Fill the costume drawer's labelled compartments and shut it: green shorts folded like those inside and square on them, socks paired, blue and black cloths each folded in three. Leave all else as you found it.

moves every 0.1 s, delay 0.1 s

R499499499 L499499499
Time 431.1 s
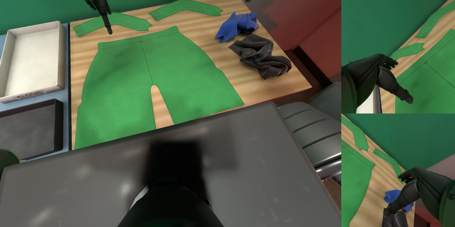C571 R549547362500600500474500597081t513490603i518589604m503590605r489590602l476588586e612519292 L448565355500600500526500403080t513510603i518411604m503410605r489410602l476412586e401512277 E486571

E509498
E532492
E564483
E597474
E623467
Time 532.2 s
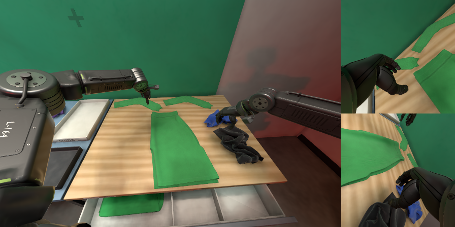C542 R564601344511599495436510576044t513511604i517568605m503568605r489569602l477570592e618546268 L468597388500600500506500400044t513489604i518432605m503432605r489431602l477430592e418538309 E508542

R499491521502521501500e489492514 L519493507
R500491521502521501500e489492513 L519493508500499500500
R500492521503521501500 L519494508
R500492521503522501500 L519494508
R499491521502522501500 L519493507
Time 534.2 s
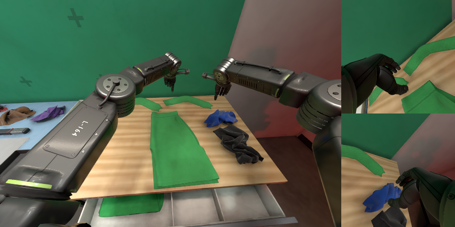C542 R564587383500600499557501582044t513511604i517568605m503568605r489569602l477570592e585537295 L502587404500600499509499400044t513489604i518432605m503432605r489431602l477430592e464544315 E508542

hold
hold
hold
L499500498
B502498502
B509491507
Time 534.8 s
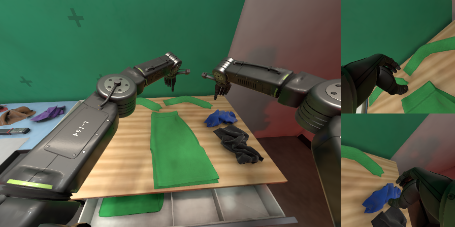C542 R564587383500600500557500582044t513511604i517568605m503568605r489569602l477570592e584537295 L502587404500600500509500400044t513489604i518432605m503432605r489431602l477430592e464544315 E508542

B519481515
B529471523
B537465529
R503501501500500501500 L503501500500500501500 B542461532
R500499499 B543459533
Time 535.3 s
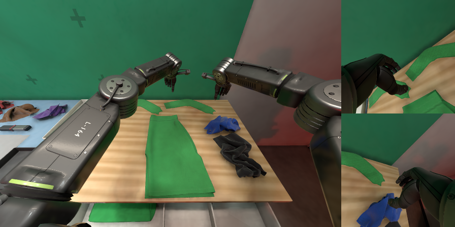C542 R564587384500600500557500582044t513511604i517568605m503568605r489569602l477570592e582538293 L502587404500600500509500400044t513489604i518432605m503432605r489431602l477430592e464545314 E508542

B542459533
B539463531
B533469526
B524476519
L496498496 B514485512
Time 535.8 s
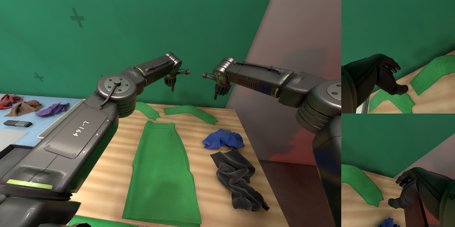C542 R563587383500600500557500582044t513511604i517568605m503568605r489569602l477570592e583537292 L502587404500600500509500400044t513489604i518432605m503432605r489431602l477430592e462544313 E508542

hold
hold
hold
hold
hold
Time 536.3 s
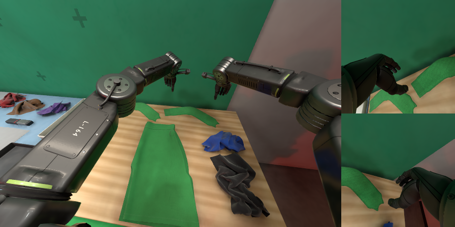C542 R564586384500600500557500582044t513511604i517568605m503568605r489569602l477570592e585537296 L502586404500600500509500400044t513489604i518432605m503432605r489431602l477430592e465544316 E508542

hold
hold
hold
hold
hold
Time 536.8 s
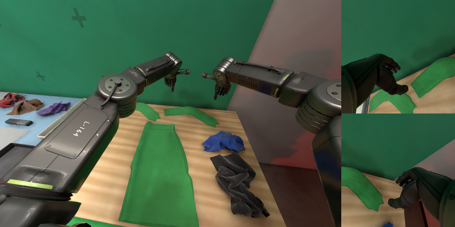C542 R564587383500600500557500582044t513511604i517568605m503568605r489569602l477570592e585537295 L502587404500600500509500400044t513489604i518432605m503432605r489431602l477430592e465544315 E508542

hold
hold
L499500497
R499504498e498507502 L499504497e503508500
R500511498e498514502 L498511497e503515500
R500520499e497522502 L498520498e504523499
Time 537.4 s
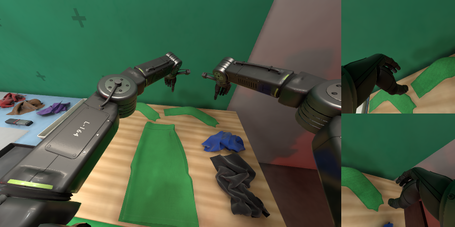C542 R564587384500600500557500582044t513511604i517568605m503568605r489569602l477570592e585538295 L502587404500600500509500400044t513489604i518432605m503432605r489431602l477430592e465544315 E508542

R500526499e497527502 L499526498e503527500
R499528499e498528502 L499528498e502528500
R499525498e498526502 L499525497e502526500
R499523498e498525502 L499523497e503526500
R499520499e497524502 L499520497e503524499
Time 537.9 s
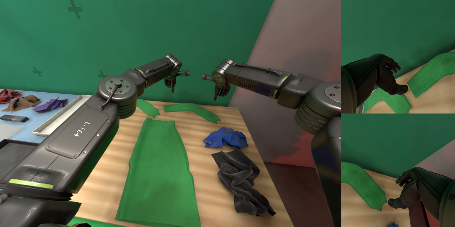C542 R564589383500600500557500582044t513511604i517568605m503568605r489569602l477570592e585538295 L502589404500600500509500400044t513489604i518432605m503432605r489431602l477430592e464545315 E508542

R500521499e497524502 L499521497e503524500
R500520499e497523501 L499520497e504523499
R500523498e498525501 L499523497e504526499
R499524498e498527501 L499524498e504528499
R499524499e498527502 L499524498e504529499
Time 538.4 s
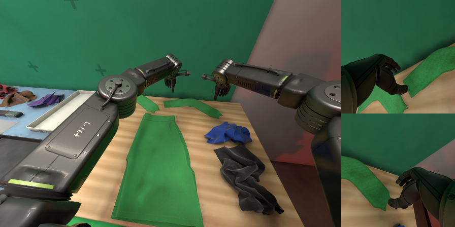C542 R564588384500600500557500582044t513511604i517568605m503568605r489569602l477570592e585538295 L502588404500600500509500400044t513489604i518432605m503432605r489431602l477430592e465544315 E508542

R499521499e497525502 L499522498e503526500
R499517499e497522501 L499517497e503522499
R500510499e497516501 L498509497e504516499
hold
hold
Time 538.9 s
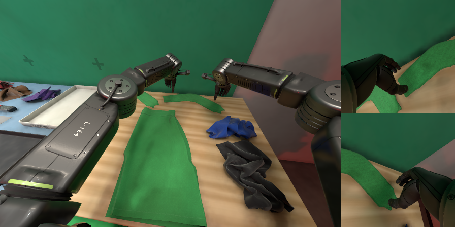C542 R564587384500600500557500582044t513511604i517568605m503568605r489569602l477570592e584538295 L502587404500600500509500400044t513489604i518432605m503432605r489431602l477430592e465544315 E508542

R499499498 L499500497
hold
hold
R498509501 L497510500500503500500
R497519504 L494519502500506500500
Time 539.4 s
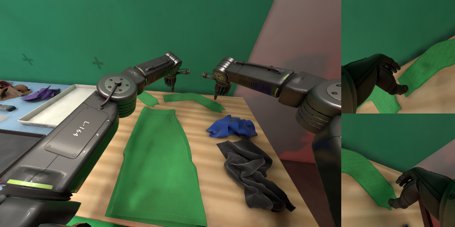C542 R564587384500600500557500582044t513511604i517568605m503568605r489569602l477570592e584537295 L502587404500600500509500400044t513489604i518432605m503432605r489431602l477430592e465544315 E508542

R496526506 L492526503500507500500
R496528506 L491527504500507500500
R496527505 L492528503500508500500
R496525504 L492526503501508500500
R497520502 L495520501
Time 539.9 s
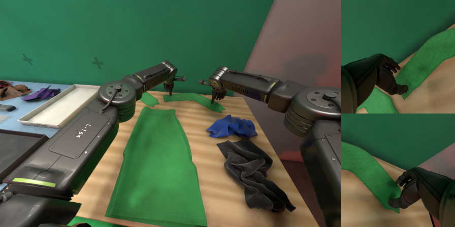C542 R562597386500600500557500582044t513511604i517568605m503568605r489569602l477570592e582543298 L499597406499600500498500400044t513489604i518432605m503432605r489431602l477430592e463550316 E508542

R498513501 L497513499
R499508499 L499508498
R500507499 L499507497
R500507498 L499507497
R500507499 L499506497
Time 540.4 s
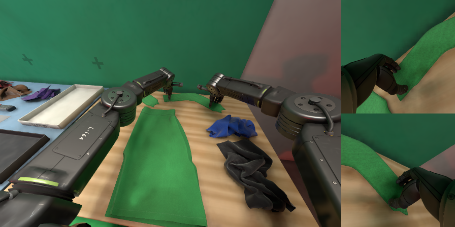C542 R562604387500600500557500582044t513511604i517568605m503568605r489569602l477570592e580547299 L498604407499600500494500400044t513489604i518432605m503432605r489431602l477430592e462554316 E508542

R499507499 L499506497
R499506499 L499506497
hold
R500502498
R500502499
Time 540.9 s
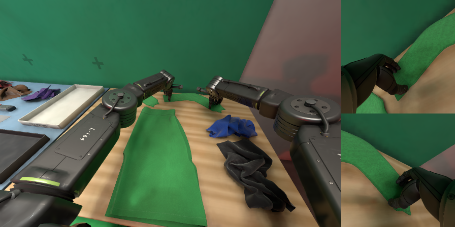C542 R562607388500600500557500582045t513511604i517568605m503569605r489569602l477570592e580549299 L498607407500600501494501400044t513489604i518432605m503432605r489431602l477430592e462556317 E508542

hold
Rm500499501
Rt500503501i500497501m500498501r500497500l500499500 Lt500497500i500503500m500502500r500503500l500503500
Rt500505500i500495500m500495500r500495500l500497500 Lt500495500i500505500m500505500r500505500l500505500
Rt500505500m500495500l500497500 Lr500505500l500505500
Rt500504500i500495500m500495500r500495500l500497500 Lt500496500i500505500m500504500r500505500l500505500
Rt500504500i500495500m500496500r500495500l500497500 Lt500496500i500505500m500504500r500505500l500505500
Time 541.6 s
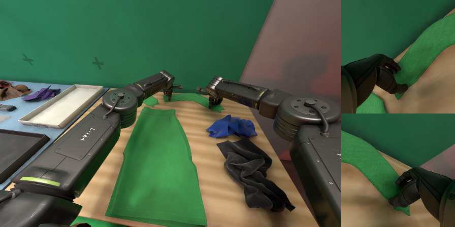C542 R562607388500600501557499582038t513515604i517565605m503565605r489564602l477568592e580549299 L498607408500600501494501400038t513486604i518434605m503436605r489436602l477435592e462556317 E508542

Ri500495500m500496500r500495500l500497500 Lt500496500i500505500m500504500r500505500l500505500
Rt500504500i500495500m500496500r500495500l500497500 Lt500496500i500505500m500504500r500505500l500505500
Rt500504500i500495500m500496500r500495500l500497500 Lt500496500i500505500m500504500r500505500l500505500
Rt500504500i500495500m500496500r500496500l500496500 Lt500496500i500506500m500504500r500505500l500505500
Rt500504500i500494500m500496500r500496500 Lt500496500i500506500m500504500r500505500l501505500
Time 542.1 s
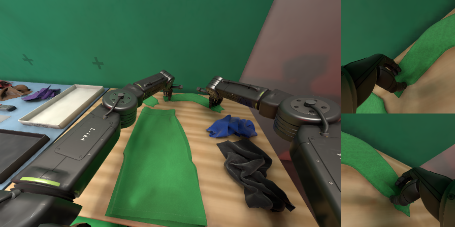C542 R562607388500600501557499582027t513520604i517560605m503559605r489557602l477563592e580549299 L498607408500600501494501400027t513481604i518440606m503441605r489443602l476442592e462556317 E508542

Rt500504500i500494500m500496500r500496500l500496500 Lt500495500i500506500m500504501r500505500l501505500
Rt500504500i500494500m500496501r500495500l500495500 Lt500495500i500506500m500504501r500505500l500505500
Rt500504500i500494500m500496501r500495500l500495500 Lt500495500i500506500m500505500r500505500l500505500
Rt500504500i500494500m500495500r500495500l500494500 Lt500495500i500507500m500506500r500505500l500505500
Rt500505500i500493500m500495500r500495500l500494500 Lt500495500i500507500m500506500r500505500l500505500
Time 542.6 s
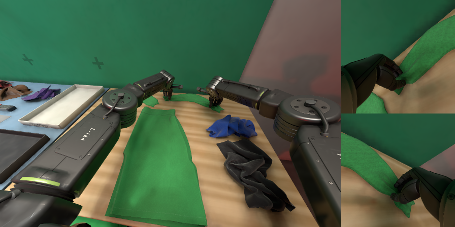C542 R562607388500600501557499582015t513525605i517553606m503553605r489550602l477556592e580549299 L498607408500600501494501400014t513475605i518448606m503448605r489451602l477450592e462556317 E508542

Rt500505500i500493500m500495500r500495500l500494500 Lt500495500i500507500m500505500r500505500l500505500
Rt500505500i500493499m500495500r500495500l500494500 Lt500494500i500508499m500506500r500505500l500505500
Rt500505500i500492499m500495500r500495500l500494500 Lt499494500i500508498m500506500r500505500l500505500
Rt500506500i500493498m500495500r500495500l501493499 Lt499493500i500507498m500506500r500505500
Rt500507500m500495500r500496500l501493499 Lt499497499m500506499
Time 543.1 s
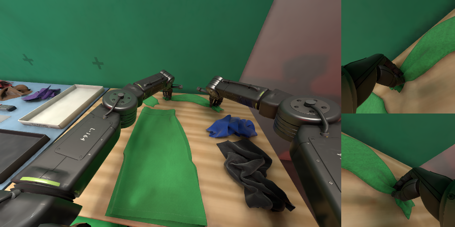C542 R562607388500600501557499582002t513531605i517544606m503546605r489542602l476547592e580549299 L498607408500600501494501400002t513470606i518456606m503455606r489459602l476458592e462556317 E508542

Rt500503499i500494498m500494500 Lt501480493i498512496m501506497
Rt500507498i500498499m500498499 Lt504464482i497519490m501510494
Rt501523491i499489496m501495497 L500503498499500499500t506455472i496525486m501513492
Rt504537482i498482492m501492495
Rt506545472i497476487m501488493
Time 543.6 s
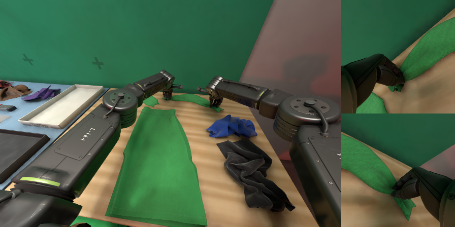C542 R562607388500600500557500582000t513531606i518543606m503543605r489538602l477540591e580549300 L498607408500600501494501400000t513469606i518456606m503457606r489462602l476460592e463556317 E508542

hold
hold
hold
hold
hold
hold
L500503498
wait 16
R499496498 L498496497
R497489497e499492500 L496489496
R495483497e498489500 L494483496
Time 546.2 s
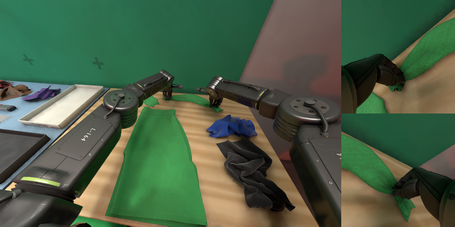C542 R562606388500600500557500582000t513532606i518543606m503543606r489538602l477540591e580549299 L498606407500600500494500400000t514469606i519456606m504457606r489462602l476460592e463556317 E508542

R494479496e497488500 L494479495
R494479495 L494479494
R494479496 L494479495
R488480499 L488480498
R482479501 L482479500
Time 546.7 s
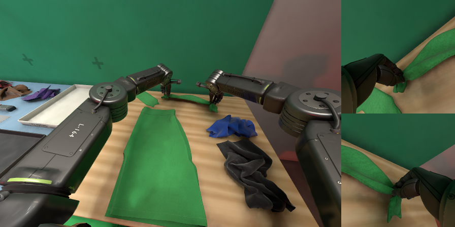C542 R559598386500600500557500582000t514534605i518544606m503542605r489538602l477540591e580544298 L496599406500600500494500400000t514469606i519456606m504457606r489462602l476460592e456550317 E508542

R478479502 L477479501
R477479503 L476479502
R477479503 L477478502e492490499
R476480503500499500500 L476480502e492490499
R475485502500498500500 L475485501
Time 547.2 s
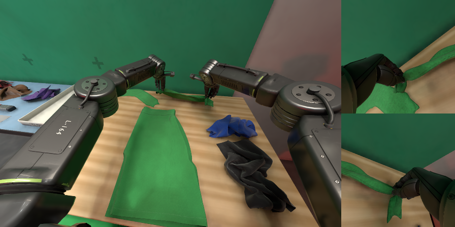C542 R551590387500600500557500582000t514534605i518544606m503542605r489538602l477540591e573540300 L488590407500600500494500400000t514469606i519456606m504457606r489462602l476460592e449545317 E508542

R473491501500497500500 L473492500
R472496500500496500500 L472496500
R472498500501495500500 L471497500
R472498500501495500500 L472497500
R474498500500496500500 L474497499
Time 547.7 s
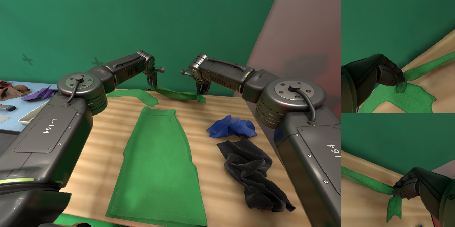C542 R538585388500600500553500585000t514534605i518544606m503542605r489538602l477540591e564540302 L474585408500600500494500400000t514469606i519456606m504457606r489462602l476460592e441543316 E508542

R483498499500497500500 L482498499
R492499499
L499499498
hold
hold
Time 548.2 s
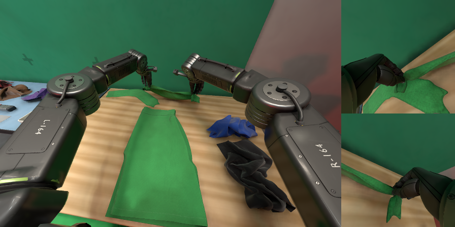C542 R531585389500600500549500587000t514534605i518544606m503542605r489538602l477540591e559540302 L467585409501600500494500400000t514469606i519456606m504457606r489462602l476460592e437543315 E508542

hold
L500499498
R501499498 L500499498
L499499497
hold
R501499498 L500499498
hold
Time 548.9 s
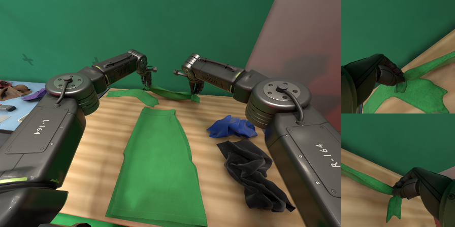C542 R531585389500600500549500587000t514534605i518544606m503542605r489538602l477540591e559540302 L467585408500600500494500400000t514469606i519456606m504457606r489462602l476460592e436543315 E508542

hold
R501499498
hold
R501496498e496495500 L500496498
R501490498e496490500 L500489498e504490500
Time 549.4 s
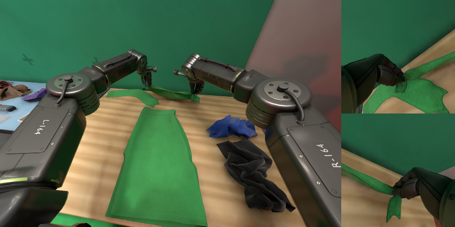C542 R531585389500600500549500587000t514534605i518544606m503542605r489538602l477540591e559540302 L467585409500600500494500400000t514469606i519456606m504457606r489462602l476460592e436543315 E508542

R501480498e496483500 L500480498e504482500
R500473498e496479501 L501472497e504477501
R501469498e496476501 L501470497e504476501
R501473498e496477501 L500473498e504477501
R501477498e497480501 L500477498e504479501
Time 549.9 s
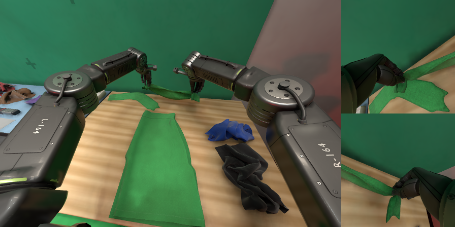C542 R531583389500600500549500587000t514534605i518544606m503542605r489538602l477540591e559540302 L467583408500600500494500400000t514469606i519456606m504457606r489462602l476460592e436543315 E508542

R500484499e498484501 L501484498e503483501
Re498492501 L501491498
hold
R501501498
R501500498
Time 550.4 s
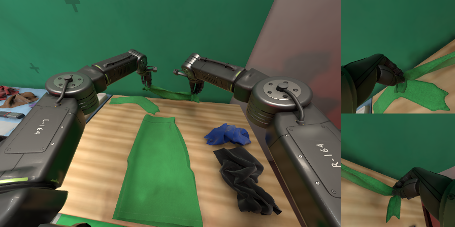C542 R531585389500600500549500587000t514534605i518544606m503542605r489538602l477540591e559539302 L467585409500600500494500400000t514469606i519456606m504457606r489462602l476460592e436542315 E508542

hold
hold
hold
B500503501
B500511504
B500523507
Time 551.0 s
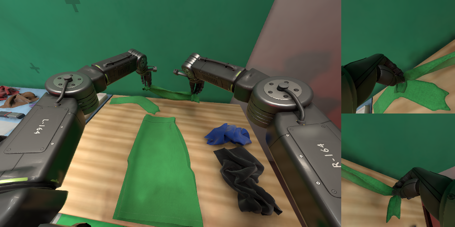C542 R531585389500600500549500587000t514534605i518544606m503542605r489538602l477540591e559539302 L467584408500600500494500400000t514469606i519456606m504457606r489462602l476460592e436542315 E508542

B499536511
B499546514
B499553517
B499558519
B498560519
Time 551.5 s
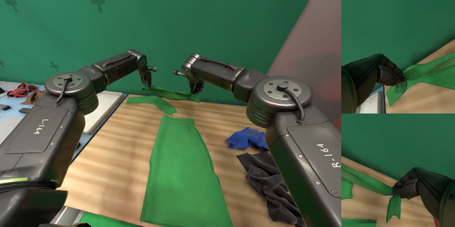C542 R531585389500600500549500587000t514534605i518544606m503542605r489538602l477540591e563539301 L467585408500600500494500400000t513469606i519456606m504457606r489462602l476460592e440542315 E508542

B498559519
B499556518
B499551516
B499542513
B499532510
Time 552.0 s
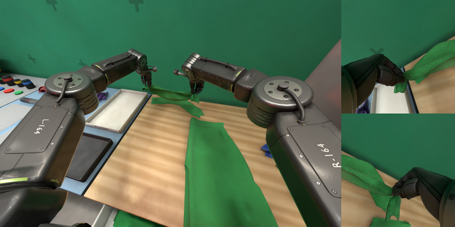C542 R531585389500600500549500587000t514534605i518544606m503542605r489538602l477540591e563539301 L467585408501600500494500400000t513469606i519456606m504457606r489462602l476460592e440542315 E508542

B500520507
B500508503
hold
hold
hold
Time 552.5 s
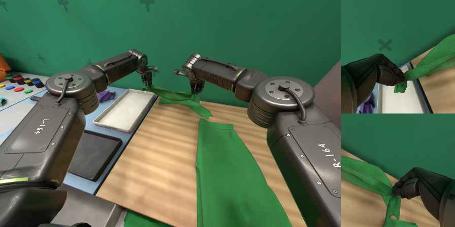C542 R532585389500600500549500587000t514534605i518544606m503542605r489538602l477540591e560539302 L468585408500600500494500400000t513469606i519456606m504457606r489462602l476460592e436542315 E508542

hold
hold
hold
hold
hold
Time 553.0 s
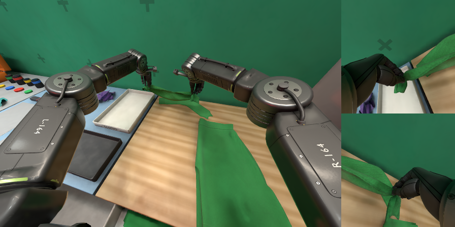C542 R531585389500600500549500587000t514534605i518544606m503542605r489538602l477540591e559539302 L467585408500600500494500400000t513469606i519456606m504457606r489462602l476460592e436542315 E508542

hold
R498500499500495500500 L496499487500496500500
R495501499500490500500 L492500476500492500500
R493501499500486500500 L488501468500490500500
R493501499500485500500 L487501466500489500500
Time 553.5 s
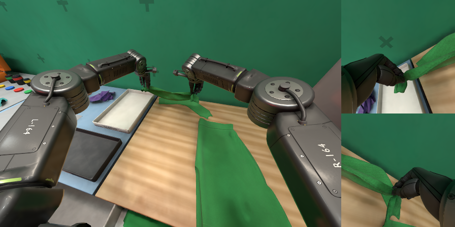C542 R530585389500600500543500590000t514535605i518544606m503542605r489538602l477540591e560539302 L465585404500600500500500400000t513469606i519456606m504457606r489462602l476460592e431540313 E508542

R494502500500485501500 L488501467500489500500
R494502500500485501500 L489501467500489501500e476489487
R492501500501485501500 L490502467500489501500
R491501500501485500500 L491501467499489500500
R490501499500486500500 L491501468499489500500
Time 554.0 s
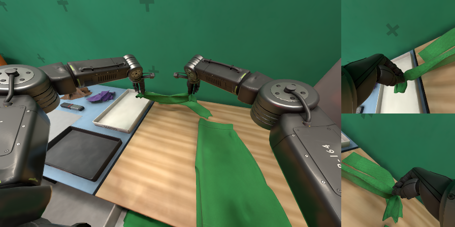C542 R526586390500600500520500598000t514535605i518545606m503542605r489538602l477540591e563541302 L460586389500600501517501401000t513469606i519456606m504457606r489462602l476460592e416535307 E508542

R489502500500486500500t505541473 L492501468499489500500
R489502500500485500500 L492501468499489500500
R489502500500485500500 L493501468500489500500e488495491
R488501499501485501500 L494501468500489500500e492489491
R487501499501486501500 L496501468499489500500e495485491
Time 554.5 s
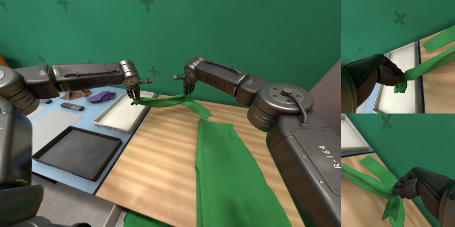C542 R521587390500600500497500600000t514535605i518545606m503542605r489538602l477540591e563543302 L456587375500600501534501406000t513469606i519457606m504457606r489462602l476460592e408533302 E508542

R486501499500486501500 L497501468499488500500e498484492
R486501499500486500500 L497501468499488501500e500482492
R485502499500485500500 L496502469499489501500e501482492
R485502499501485500500 L497501469499489500500e502481492
R484502498500485500500 L498501469499489500500e505481493
